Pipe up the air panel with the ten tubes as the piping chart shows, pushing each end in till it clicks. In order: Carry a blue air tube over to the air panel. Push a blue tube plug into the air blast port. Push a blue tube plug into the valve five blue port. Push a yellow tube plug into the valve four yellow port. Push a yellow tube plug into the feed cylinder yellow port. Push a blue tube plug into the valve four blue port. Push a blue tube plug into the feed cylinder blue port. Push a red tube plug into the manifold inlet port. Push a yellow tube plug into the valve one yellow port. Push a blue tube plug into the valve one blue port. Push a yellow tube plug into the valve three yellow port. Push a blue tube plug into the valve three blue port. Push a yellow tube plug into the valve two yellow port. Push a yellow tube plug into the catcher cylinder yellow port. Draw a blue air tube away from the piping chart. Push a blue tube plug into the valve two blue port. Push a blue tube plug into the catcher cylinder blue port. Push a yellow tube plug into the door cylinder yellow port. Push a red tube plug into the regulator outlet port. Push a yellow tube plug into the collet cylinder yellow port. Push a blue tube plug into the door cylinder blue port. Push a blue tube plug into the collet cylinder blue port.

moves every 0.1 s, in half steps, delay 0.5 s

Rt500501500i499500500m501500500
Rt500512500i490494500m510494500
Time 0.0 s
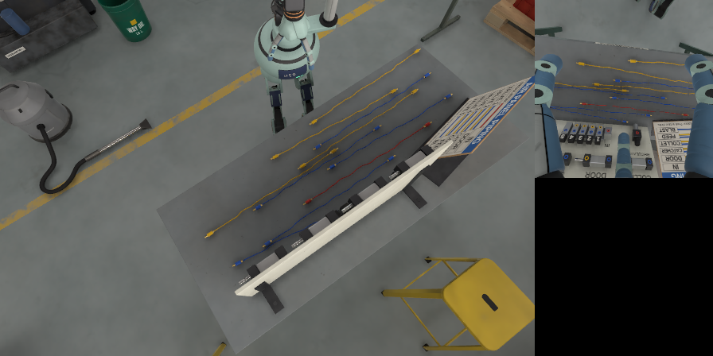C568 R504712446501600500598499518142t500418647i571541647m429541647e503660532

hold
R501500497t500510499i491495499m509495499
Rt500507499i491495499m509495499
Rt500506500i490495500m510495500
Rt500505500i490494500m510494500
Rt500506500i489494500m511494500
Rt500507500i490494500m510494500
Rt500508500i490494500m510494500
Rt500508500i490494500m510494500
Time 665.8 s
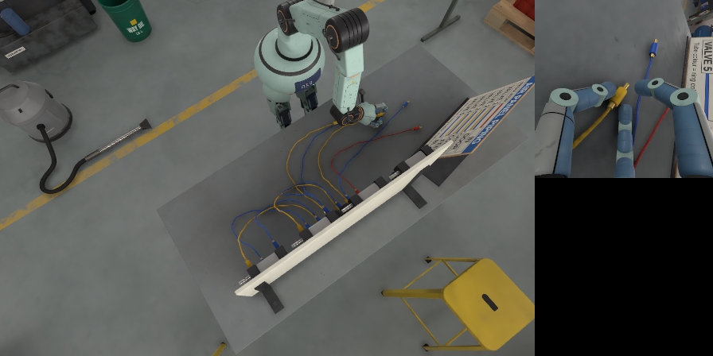C568 R595808439575558530559460430024t500483645i520511646m484513646e542687437

R501508497m506490495
R501506497m506489495
R501504497
hold
R501504497
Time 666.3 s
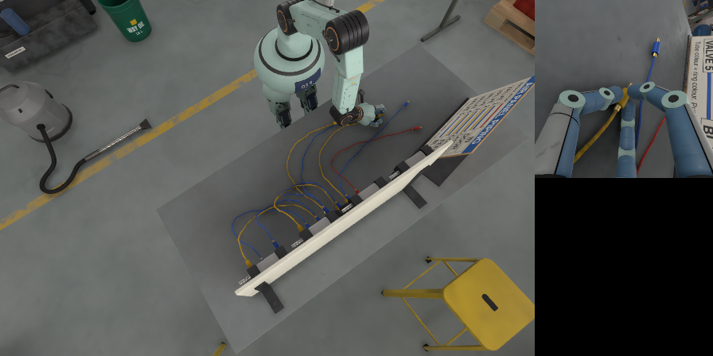C568 R596809440576558530559460430010t500491643i511506645m490513646e542688437

Rt500503499i498499499
hold
R501502497
R501498497
R500494500
R500488500i498499499m507492496
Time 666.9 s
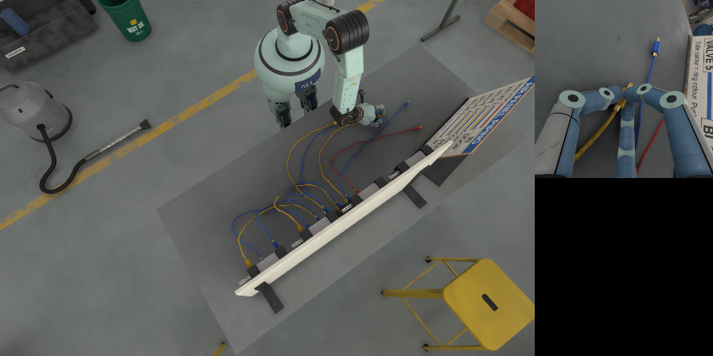C568 R596809439575558530559460430007t500490643i508504643m490512645e542688437

R498480501t500503499i502501501m503495498
R496468499t500501500i505503503m499497500
R495456498t500502499i504502502m500496499
R494452496t500502499i503502502m499496500
R495458498t500503499i500500501m501496500
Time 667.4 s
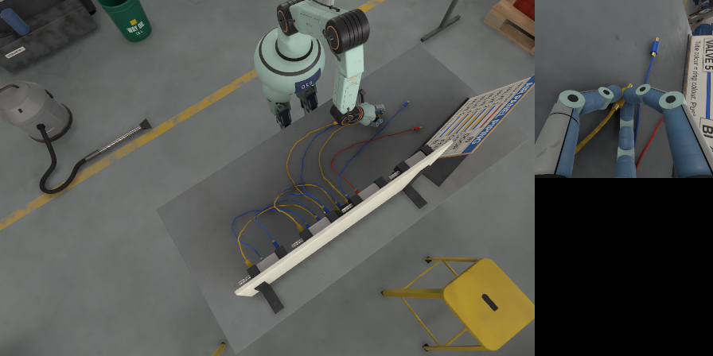C568 R596808439575559530559460430006t500489645i507504642m490510645e542687437

R497474499
Ri499500500m503497499
hold
hold
hold
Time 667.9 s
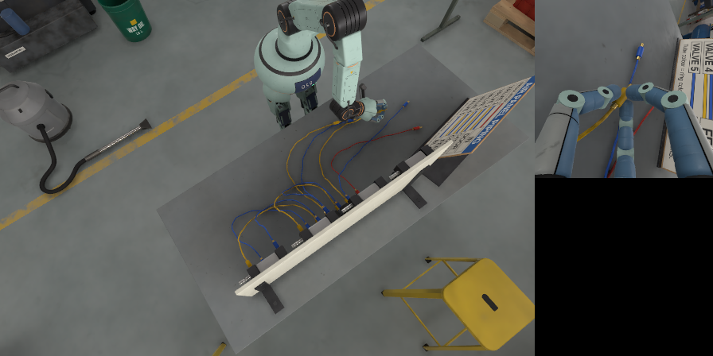C568 R594798439575559529559460430010t500487645i510506644m489510646e539679442

R489478493500506500500
R479456484500514500500
R469438477500522500500
R463428473500526500500
R461424467500528500500
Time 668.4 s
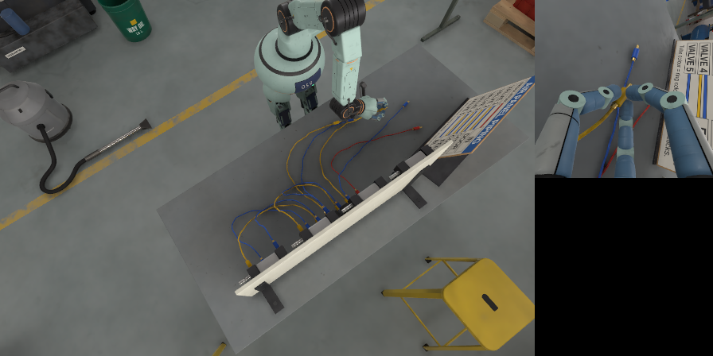C568 R594796439575559530559460430010t500488645i510506645m489510647e538676444

R460426463500528500500t500504499i499499499m504497498
R456430458500530500500t500503499i500500499m503497498
R452434455501530502500i499499499m504496498
R449440450503532501500t500502499i501500501m502496499
R447446446502532499500t500503498i500500501m503496498
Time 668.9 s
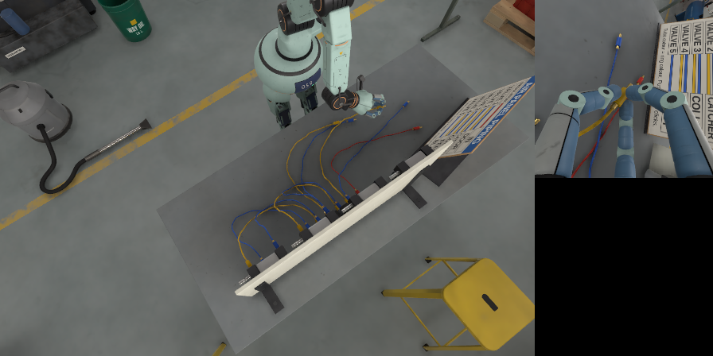C568 R587781433579559516546459421010t500488645i510506645m489510647e530665451

R448454442502532499500t500504498i499499500m504496498
R445458439502534499500t500503498i499500499m503496498
R444462437504534499500t500502499i501500500m502496499
R441468436504532499500t500503499i500501500m503496498
R440472432504532501500t500502500i501501501m502496499
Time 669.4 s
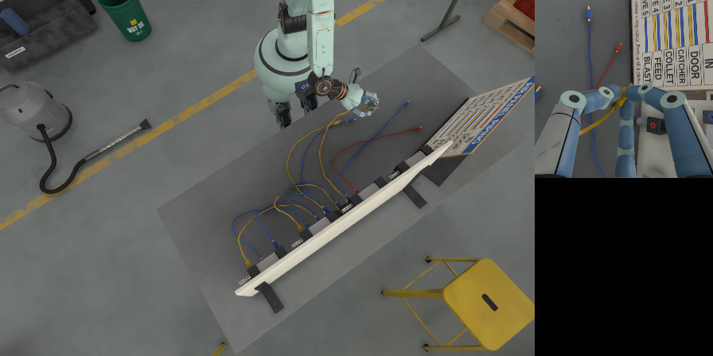C568 R574763420581559493521461411009t500488646i510505644m489511647e519652467

R440476432504532501500t500503499i499500500m503496498
R441480434504532499500t500504498i499499499m504496498
R440482432504532499500t500505497i497498498m505495497
R442484427506532498500t500506497i497498498m506495497
R446488426506530498500i499499499m505495497
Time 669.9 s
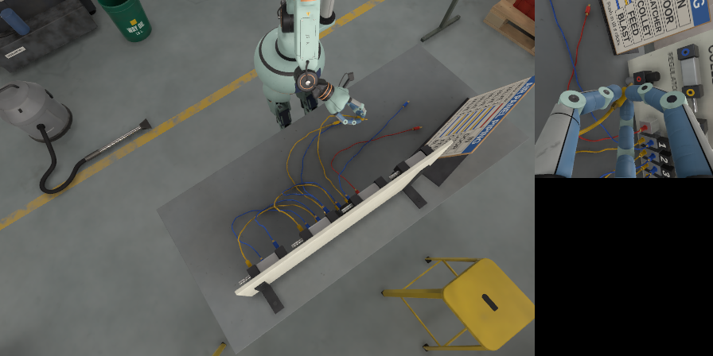C568 R558752403576558471492463407009t500488645i509505644m489511647e512648474

R451492420504528499500i499499500
R458492417501526497500t500506497i498499499m506494496
R469494411499524498500
R481494409497522497500t500507496i498499499m507493496
R493498409497520497500
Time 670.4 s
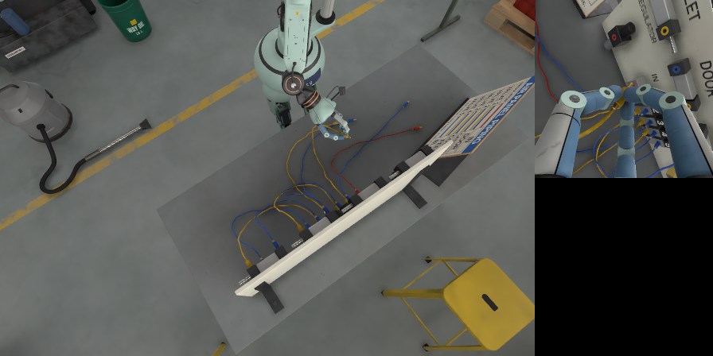C568 R541747384566559453465469412006t500489645i507504643m490511646e509648474

R503504408497516499500t500503499m505492496
R518510413498512501500
R530516422t500497503i503501504m497499502
R532518440499502503500t500497501i503502502m499499501
R530518458501500502500t500498502i502501503m498500502
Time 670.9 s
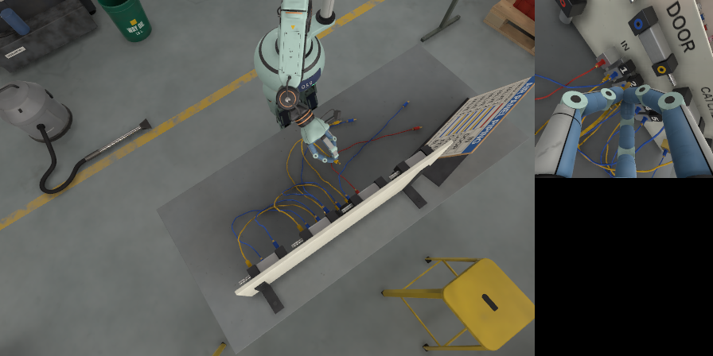C568 R532745360556558440446471421001t500493643i506504642m494508644e507653464

R518510479501500502500t500501500i499500500m501499500
Rt500499501i501501501m498501501
Rt500503499i496498498m504498498
R500500500t500499500i500500501m499500500
R500500500t500502499i497498499m503498499
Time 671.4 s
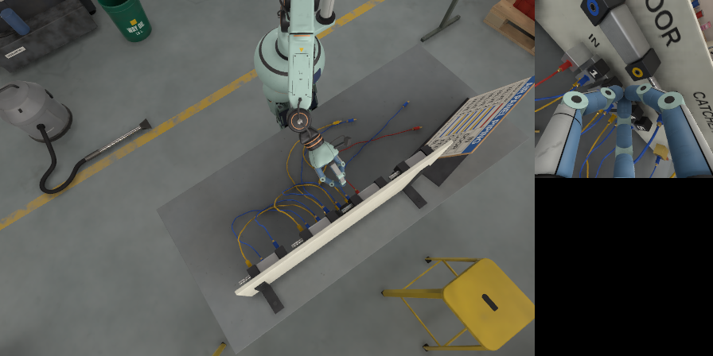C568 R537748339551558437441470425004t500490645i509505645m492505645e509662451

R496504514498506501500t500500499i500500499m500500499
R490508537492514503500t500495501i504502500m496503501
R486512558489522504500t500490501i509505501m491505501
R487522572489528506500t500490501i509505501m491505501
R492530573494532506500i506504501m493504501
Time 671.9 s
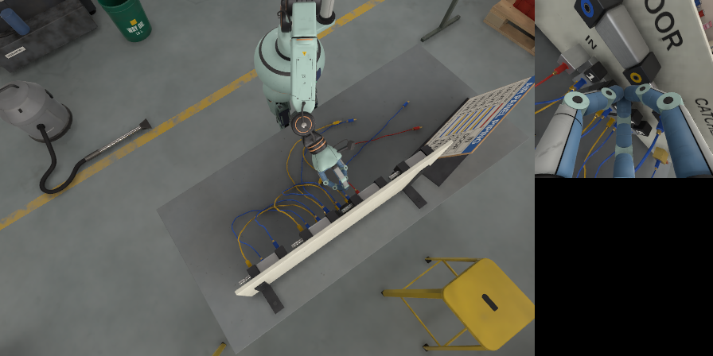C568 R538749338551558437441470425002t500490646i508505646m492504645e510664449

R497536571496534508500
R503542563498536507500
R505546556501536508500
R505550549505536507500
R505550543506536506500
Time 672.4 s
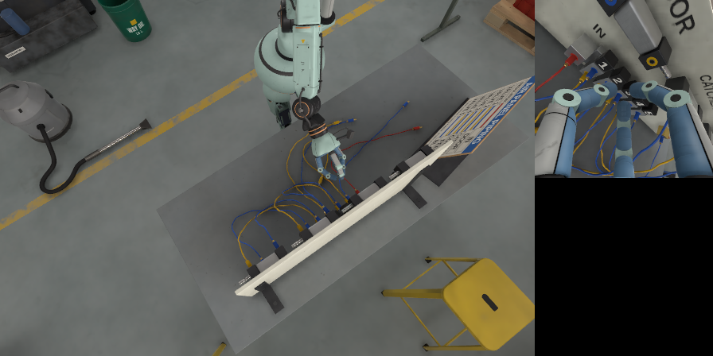C568 R535753351537555425430464439020t500481646i515509646m485508646e512657457

R503552533510536503500
R500556525511536502500
R495558517511534502500
R491560510513534500500
R485560501514534497500
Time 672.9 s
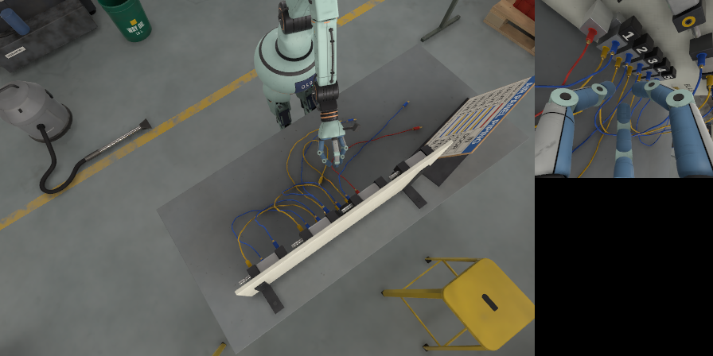C568 R536765367508558419416460463024t500480646i517510647m483510646e521655462

R482562496516532497500
R480560490516530497500
R479554488515528495500
R481544490511522496500
R487534492509516495500
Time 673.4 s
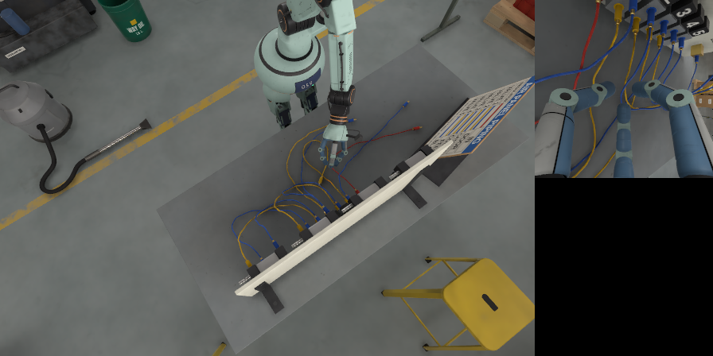C568 R534781372483566427408462487024t500480646i517510647m483510646e531662456

R492520494505510496500
hold
R500502500
hold
Rt500501500m501500500
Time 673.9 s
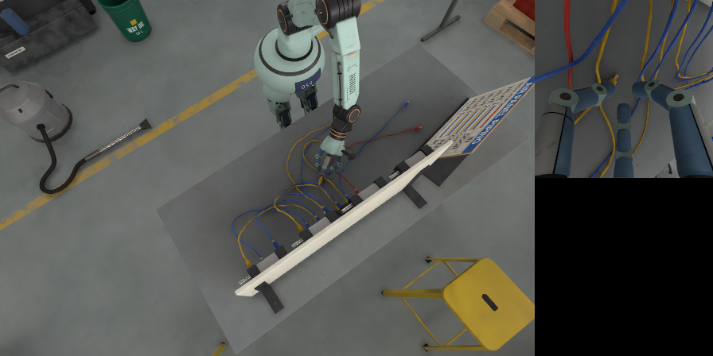C568 R529796370470576442406467505024t500480646i517510647m483510646e534672446

R497506492t500503499i496498498m504498498
R494518483t500501500i500499500m501499500
R493530479
R494540483
R497538491
R499530496t500502500i498499500m502499500
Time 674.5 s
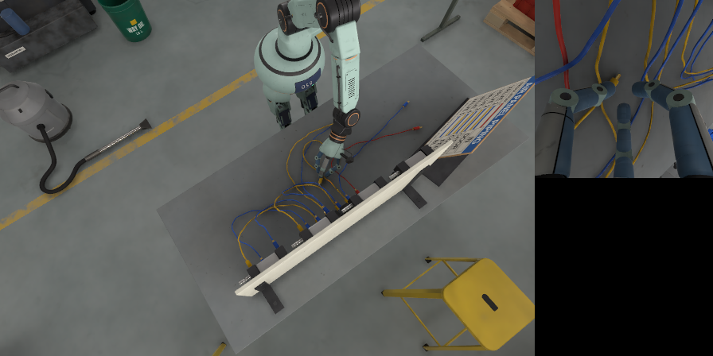C568 R529797370470577443406468507023t500480646i517510647m483510646e534674444

R500518500t500504500i496498500m504498500
R500510500t500504500m504498500
Rt500503501i496498500m504498500
R498508501t500497501i496498500m499500500
Rt500500501i497499499m503497499
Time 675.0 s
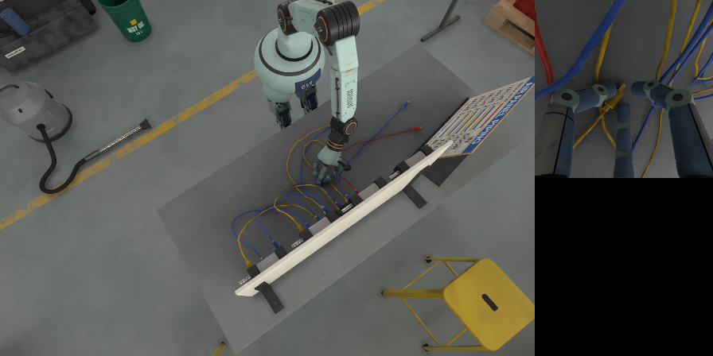C568 R527806365470577444406468507021t500481646i516509646m484509646e535680439

R498508501t500504498i494497496m507494496
Rt500507497i491495494m511492494
Ri492495495m511492494
hold
hold
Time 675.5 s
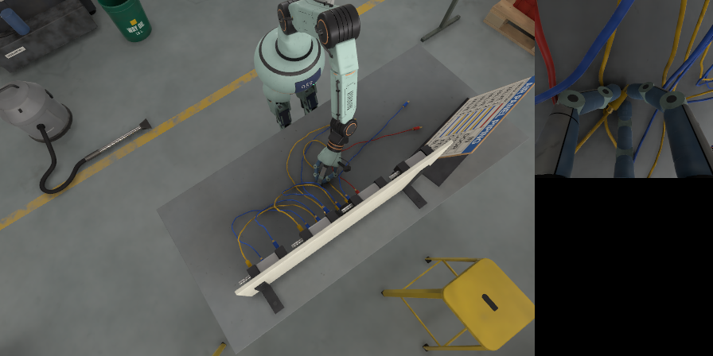C568 R527807365470576443405468507012t500487646i511506647m487509647e535682438

R498500501
R498494501
R498490501
R501484502t500503499i500501501m504495498
R502470506500494500500m503495498
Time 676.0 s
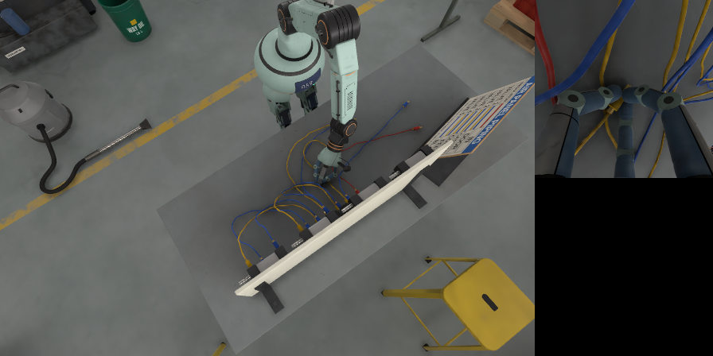C568 R527808365470576443405468507005t500488645i506503643m490509646e535682437

R504456511500486500500t500500501i502502502m500498500
R510444518500478500500t500501500i500501501m501498499
R517440519500472500500t500498501i503502502m498501501
R528452520498470501500t500502500i498499500m503499499
R536466517498470501500t500499501i501501501m499501501
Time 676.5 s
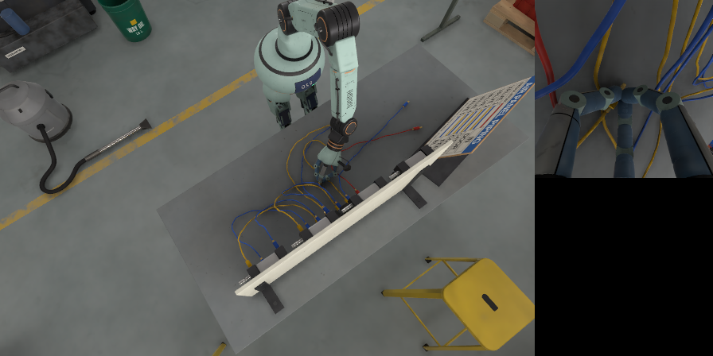C568 R527805366470577443405468507001t500490645i505502643m493505645e535681439

R543478514498470501500t500503499i497498499m503498499
R544486512498470501500t500498501i502502502m498502502
R529494509500480500500t500502499i498499499m502499499
R510498503t500505498i494497497m506497497
Rt500499500i500501500m499500500
